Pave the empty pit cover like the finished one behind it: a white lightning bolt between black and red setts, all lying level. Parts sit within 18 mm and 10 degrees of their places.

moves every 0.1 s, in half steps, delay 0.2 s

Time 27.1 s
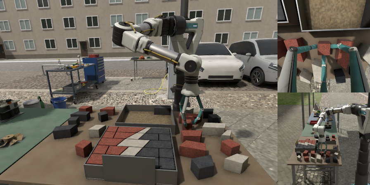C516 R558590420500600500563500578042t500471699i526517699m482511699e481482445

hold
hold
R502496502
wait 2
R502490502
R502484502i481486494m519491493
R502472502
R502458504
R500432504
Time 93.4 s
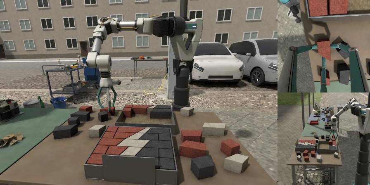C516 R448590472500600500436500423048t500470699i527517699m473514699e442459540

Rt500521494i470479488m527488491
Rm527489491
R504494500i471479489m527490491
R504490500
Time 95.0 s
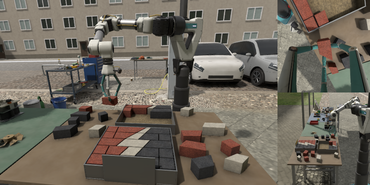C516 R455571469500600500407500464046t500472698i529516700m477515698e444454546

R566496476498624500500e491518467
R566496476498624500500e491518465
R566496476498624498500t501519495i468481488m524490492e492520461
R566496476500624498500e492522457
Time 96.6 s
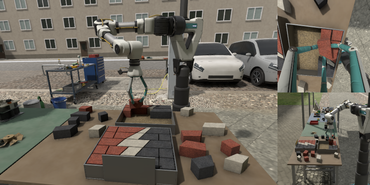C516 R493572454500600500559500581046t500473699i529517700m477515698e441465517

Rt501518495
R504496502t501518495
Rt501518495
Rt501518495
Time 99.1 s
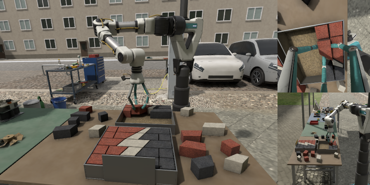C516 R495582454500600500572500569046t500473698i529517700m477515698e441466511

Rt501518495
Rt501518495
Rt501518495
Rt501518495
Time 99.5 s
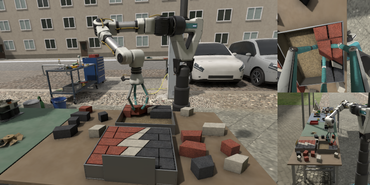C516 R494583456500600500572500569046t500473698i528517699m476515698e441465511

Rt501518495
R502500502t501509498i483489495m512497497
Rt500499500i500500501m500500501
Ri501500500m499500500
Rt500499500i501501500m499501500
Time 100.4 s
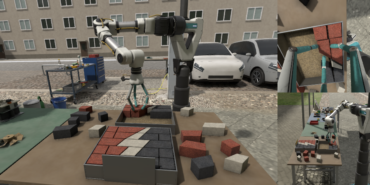C516 R494583456500600500572500569051t500470699i529518699m474516699e441465511

R531470467500480500500t500494501i501500500m495502501e503506470
R553478441500468500500m497501501
R573486415500454500500
R591494394500444500500
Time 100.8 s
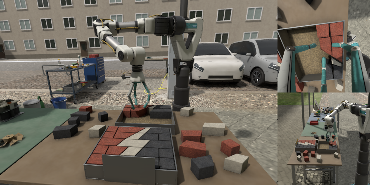C516 R497579452500600500566500575064t500462700i534520700m468519699e441466508

R602496379500436500500
R607496374500432500500
R609496372500430500500
R611496374498430500500e585506352
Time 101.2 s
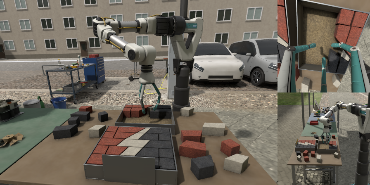C516 R512578434500600500538499592064t500462700i533520700m467519700e448468483

R611496374498430500500
R609496372498430500500
R607496372498430500500
R609496372498432500500
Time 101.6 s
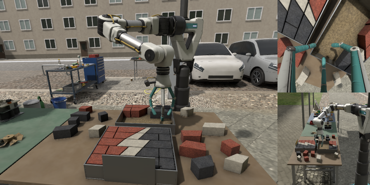C516 R527578416500600501506499600064t500462700i533520700m467519700e459469465

R609498374498432500500
R609498374498430498500e622514409
R609496374498430498500
R609496374498430498500
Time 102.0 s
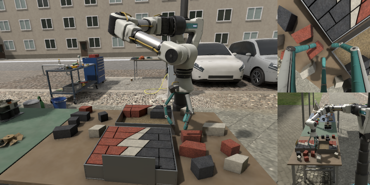C516 R546579392499600501464499593064t500462700i533520700m467519700e482472443

R607498374498430500500
R607502374498430500500
R604508378498432500500
R597516389496438498500
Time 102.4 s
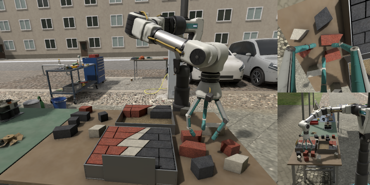C516 R563579372500600501431499573064t500462700i533520700m467519700e505475432

R580518409496448498500
R556518435496462500500
R535512461496476500500
hold
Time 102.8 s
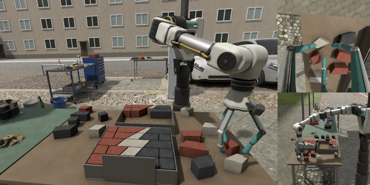C516 R575581357500600501414500551064t500462700i533520700m467519700e525481428

hold
R500498500
hold
R502496504500500500500
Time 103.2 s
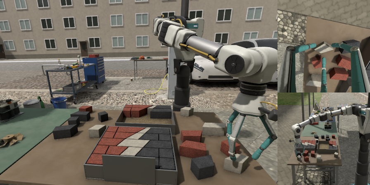C516 R578583353500600500410500544064t500462700i533520700m467519700e535484427

R502496504
hold
hold
R500516504500498500500t500503500i498498500m502498500
R498532504t500505500i496497500m504497500
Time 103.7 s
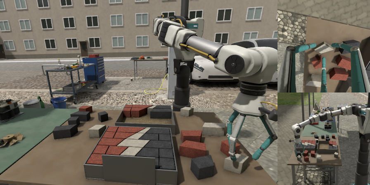C516 R578583352500600500410500544064t500462700i533520700m467519700e535484427

R498540504t500505500i496497500m504497500
R498534504t500505500i495497500m505498500
R500520504t500506500i495497500m505498500
Rt500506500i495497500m505497500
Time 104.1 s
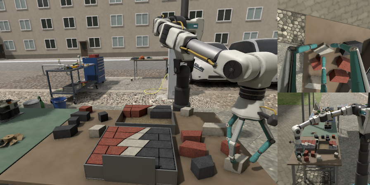C516 R578587352500600500410500543056t500466700i530517700m470517700e537487428

Rt500506500i495497500m504497500
Rt500506500i495497500m504497500
Rt500506500i495497500m505497500
Rt500501500i495497500m500500499
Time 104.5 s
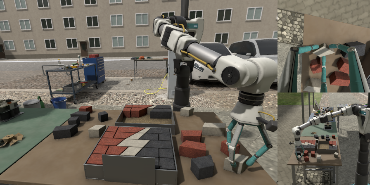C516 R578590352500600500410500543041t500474700i523513700m476514700e539488428

Rt500502499i498499499m502499499
Rt500508497i492496497m509494497
Rt500513496i486492495m517490495
Ri487493496m516490496
Rt500510497
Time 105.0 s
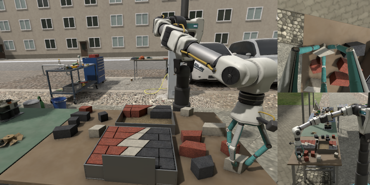C516 R578590352500600500410500543036t500477699i520511699m477514699e539489428

hold
hold
Rt500510498i487495496m514489495
hold
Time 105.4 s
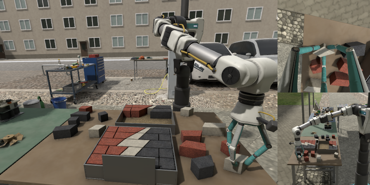C516 R578590352500600500410500543034t500478699i519510699m478514700e539488428

R499496506
hold
hold
hold
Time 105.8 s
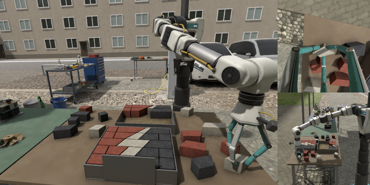C516 R578590352500600500410500543035t500478699i519511699m477513700e538488428

hold
R501490506t500511497i487494496m516489495
R501484506i486494496
R501472506t500512497m517488494
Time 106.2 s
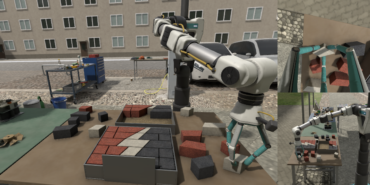C516 R578590353500600500410500543035t500478699i519511699m477513700e538488428

R500456504t500513496i484493495m519487493
R501428506t500515495i483492494m521486492
R497406510
R484404527500496500500t500514496m520487493
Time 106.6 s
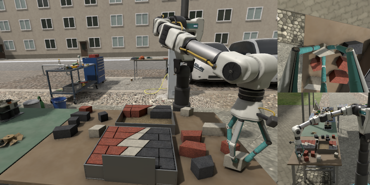C516 R578586353500600500410500543034t500478699i518511699m477513700e536486428

R468418549500494500500
R445448581500492500500
R425470609500490500500
R409486631502488500500e339466544
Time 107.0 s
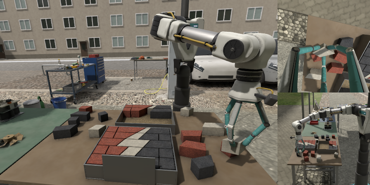C516 R574572358500600499409500541034t500479699i518511699m477514700e520476427

R400492645502486500500e340470556
R397494652502484500500e345474568
R397496656502484500500e349482582
R397496656502484500500e359484589
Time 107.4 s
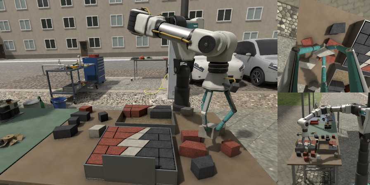C516 R559571379500600499406500535034t500479699i518511699m477514700e494470435

R397496656502484500500
R397496656502484500500
R397496656504484502500
R397496654504484502500
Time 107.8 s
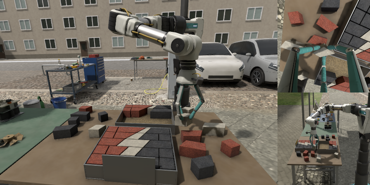C516 R544571400500600499404501527034t500479699i518511699m477514700e477468446

R397496654502484502500
R397498652502484500500
R399498652502484500500
R406502641502486500500
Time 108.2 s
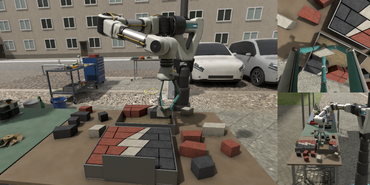C516 R525571427500600499402500518034t500479699i518511699m477514700e454468472

R417504626502488502500
R436504596500490502500t499513497i484492495m521486492
R456504568e476498594
R477500538e487500557
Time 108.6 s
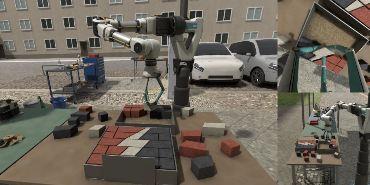C516 R511572447500600499401500510034t500479699i518511699m477514700e444467496

R490500519502498500500e495504531
hold
hold
hold
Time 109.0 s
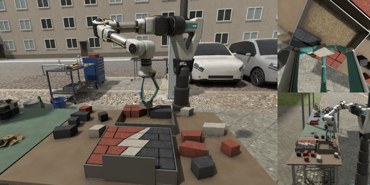C516 R507572452500600500400500509034t500478699i518511699m477513700e442467503

hold
Rt499514496i485493495
hold
R504496500
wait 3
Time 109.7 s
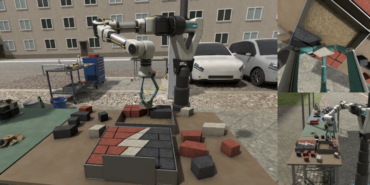C516 R507572452500600500400500509034t500478699i518511699m477513700e442467503

R502498502
hold
hold
R504502500500496500500
R504510498500494500500
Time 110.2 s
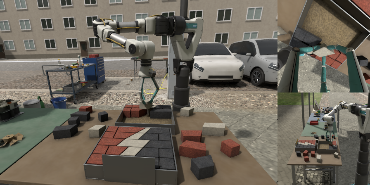C516 R507573451500600500400500509034t500478699i518511699m477513700e442467502

R504522498
R504534500500496502500
R504540504
R505542508
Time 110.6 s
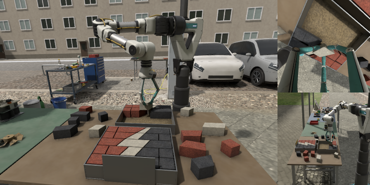C516 R508575451500600500400500506034t500478699i518511699m477513700e443467500

R507534511
R507524515
R507514513
hold
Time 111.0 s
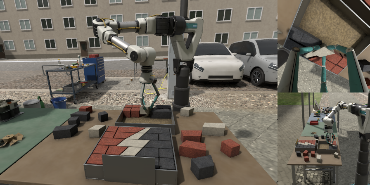C516 R508582451500600500400500506034t500478699i518511699m477513700e444468496

R505500506
hold
hold
hold
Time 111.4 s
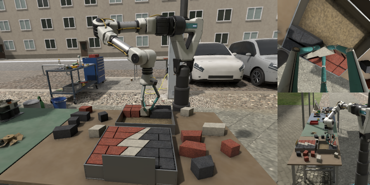C516 R509583453500600500400500506034t500478699i518511699m477513700e444468495

Rt499507498i493497498m511493496
Rt500499500i500500501m500500501
Ri501500500m499500500
Rt500498500i501500500m499501500
R502490502t500497500i501501499m499501499
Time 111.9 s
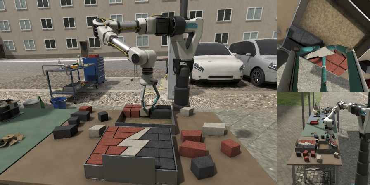C516 R509583453500600500400500506036t500478699i519512700m476514700e444468495

R502484500t500496500i502502499m498501499
R509474491498504500500t500489500i509505500m493504500
R520470476498512500500t500486500i513507500m489506500
R542474448500528500500t500483500i516509500m486508500
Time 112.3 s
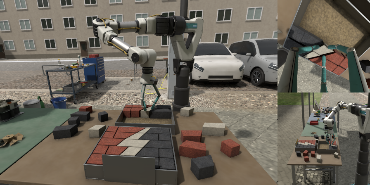C516 R509582452500600500400500506041t500474699i521513699m474515699e444468496

R563484418500542500500t500483501i516509501m485508500
R585492390500556500500i512507501
R599496369500566500500t500493500m496502500e573502349
R608496358500572500500
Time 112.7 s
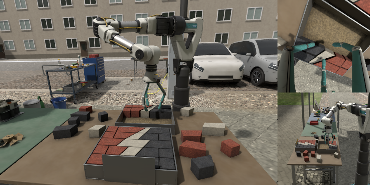C516 R515579444500600500402500521082t500453700i540523699m457524700e446468489

R610496354498576500500
R612500354498576500500
R610506356498576500500
R603514366498570498500e609518398
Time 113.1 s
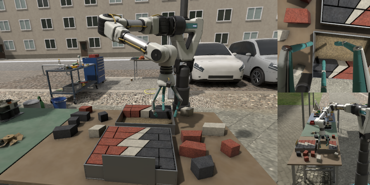C516 R533579418499600501421499561090t500449699i544526700m455525700e464469459

R592520381498564498500e605522414
R570520409498548498500e583518438
R551516437498534500500
R529508465
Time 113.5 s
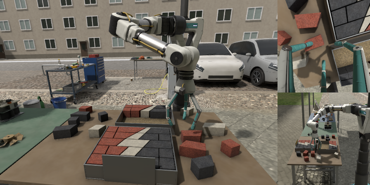C516 R548582398500600501447499585090t500449699i544526700m455525700e482472443

R513504487498510500500
hold
R502498502
hold
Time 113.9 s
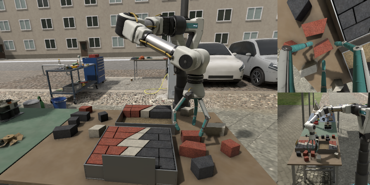C516 R552583393500600501455499589090t500449699i544526700m456525700e486473440

hold
R500516502t500505500i496497500m504498500
R500532502
R500540502t500505500i496497500m504498500
R500534502t500505500i496498500m504498500
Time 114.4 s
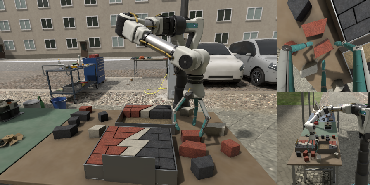C516 R552584393500600500455500589085t500451699i542524700m457524700e487474440

R500520502t500505500i495498500m504498500
Rt500505500i495498500m504498500
Rt500505500i495497500m504497500
Rt500505500i495497500m504497500
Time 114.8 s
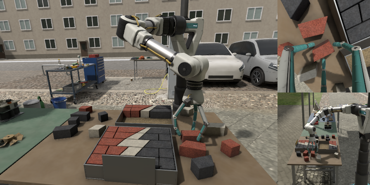C516 R552590393500600500455499589073t500457699i537522700m462522700e488476440

R502498502t500505500i495497500m504497500
Rt500505500i500500499m505498500
Rt500505500m505498500
Rt500505500m505498500
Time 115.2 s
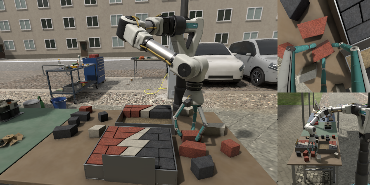C516 R551590393500600500455500589063t500464699i533519700m467519700e488477440

Rt500505500m504497500
Rt500505500m504497500
Rt500501500m501499500
Rt500511497i486491497m514491496
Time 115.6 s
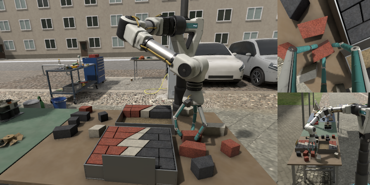C516 R552590393500600500455500589055t500470699i533520699m472517700e488477440

Rt500522493i472483492m528483490
Rt500529490i463479488m537478485
hold
Rm535477486
Ri466480489
hold
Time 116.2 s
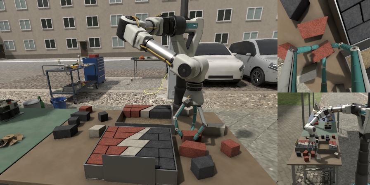C516 R552590393500600500455500589051t500472698i531518698m473517699e488477440

hold
R500496504
R501496506
hold
Ri467481489m535476485
hold
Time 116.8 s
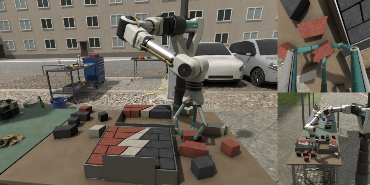C516 R552590393500600500455500589050t500472698i530518699m473517699e488477440

hold
R500490504
R500484504
R502470502
R502454502m535475485
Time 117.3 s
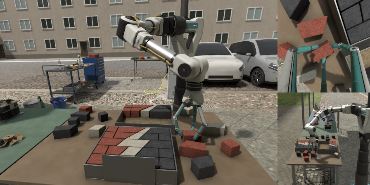C516 R551590394500600500455499589050t500472698i530518699m473517699e487476440

R502428504
R497404508
R481402518
R459416532
